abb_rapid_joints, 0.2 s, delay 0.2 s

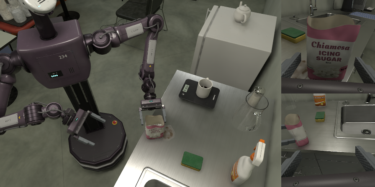R joints 42 32 -51 125 -47 -39 -103, 458 93 191, 51 72 -47, 82 -58 0, 110. L joints 63 102 -126 122 43 1 -114, 430 376 75, 94 -21 -26, -21 -98 0, 109. Torso joints 784. Camera 939 171 1009, -60 17 -78, 32 95 -4
T_ROB_R: MoveAbsJ [41.9,31.8,-50.9,124.9,-46.5,-38.8,-103.2], vmax, fine, tool0;
T_ROB_R: g_MoveTo 109.8;
T_ROB_L: MoveAbsJ [62.8,101.9,-125.6,122.2,43.3,0.7,-114.1], vmax, fine, tool0;
T_ROB_L: g_MoveTo 109.5;
Set_torso [784.4];

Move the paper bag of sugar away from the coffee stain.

T_ROB_R: MoveAbsJ [41.9,31.8,-50.9,125.0,-46.5,-38.8,-103.1], vmax, fine, tool0;
T_ROB_L: MoveAbsJ [64.2,95.7,-123.3,118.7,41.8,-3.8,-111.8], vmax, fine, tool0;
T_ROB_L: g_MoveTo 109.1;
